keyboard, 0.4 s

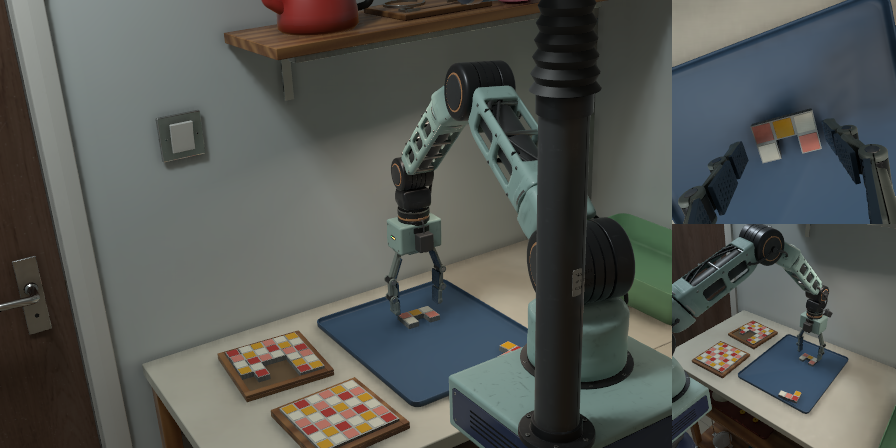R 104 833 1602, -1 100 0, 91 1 42, 86. Base. Camera 882, -3 38 93, 100 8 0

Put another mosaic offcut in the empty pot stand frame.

> d2 f15
